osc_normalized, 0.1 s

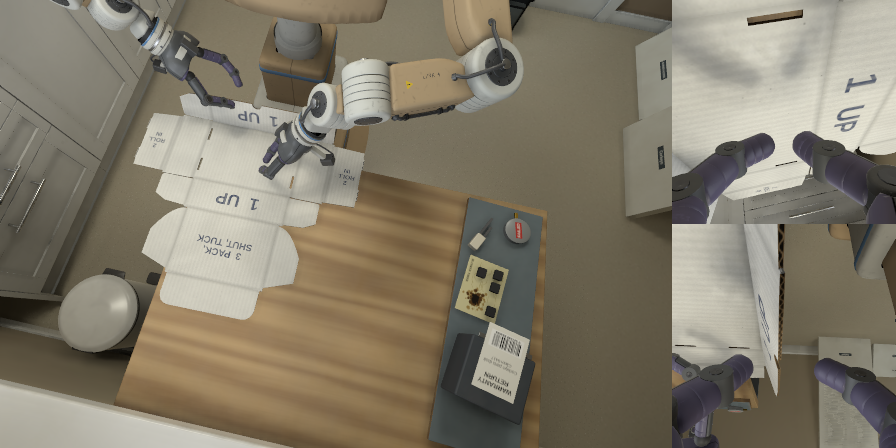R 276 -73 920, -1 67 -74, -100 -1 0, 38, tips 0 -28 146, 0 27 146. L 409 32 886, 15 -57 -81, 98 1 18, 11, tips 0 14 146, 0 -14 147. Base. Camera 703 215 1547, -28 -2 -96, -21 98 5

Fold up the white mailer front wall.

[0.002, 0.023, -0.048, 0.000, 0.000, 0.000, 0.52, 0.000, 0.000, 0.000, 0.000, 0.000, 0.000, 0.000, 0.000, 0.000, 0.000, 0.000, 0.000, 0.82, 0.000, 0.000, 0.000, 0.000, 0.000, 0.000, 0.000, 0.000, 0.000]
